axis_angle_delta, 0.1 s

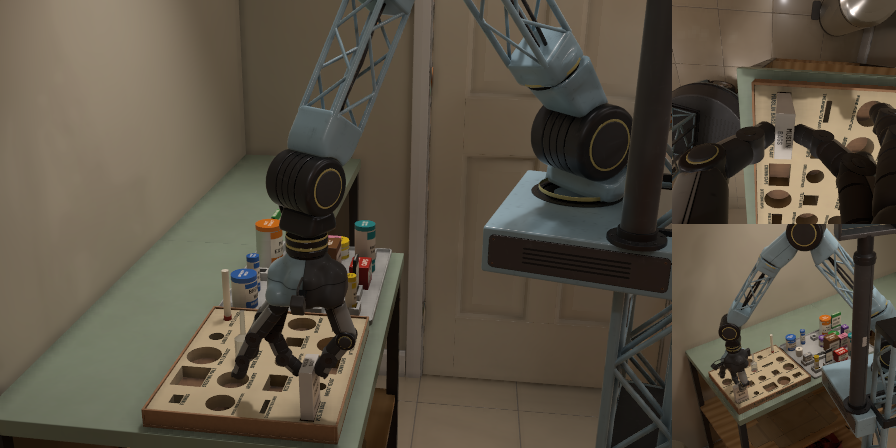R 354 519 110, 1 0 -100, 97 25 1, 15, tips 0 -20 176, 30 97 176, 0 18 178, -30 95 175. Camera -118 1474 717, 38 -86 -34, -91 -40 -1

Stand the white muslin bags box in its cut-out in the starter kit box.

position: 0.0 0.0 -0.6; gripper: 0.0; thumb: 0.0 0.9 -0.3; index: 0.0 0.0 0.0; middle: 0.0 -1.4 -0.5; ring: 0.0 0.0 0.0
